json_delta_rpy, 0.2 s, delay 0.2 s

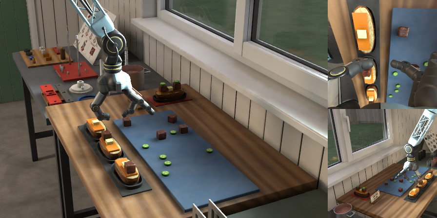R 703 88 90, 2 0 -100, 99 -12 2, 41, tips 0 -34 157, 30 124 157, 0 31 161, -30 124 157. Base. Camera 126 -1288 800, 44 79 -42, 87 -49 0

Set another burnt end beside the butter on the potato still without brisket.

{"arm": {"position": {"x": 24.4, "y": 22.4, "z": -11.5}, "rotation": {"roll": -0.3, "pitch": -0.1, "yaw": -1.0}, "grip": 0.28}}
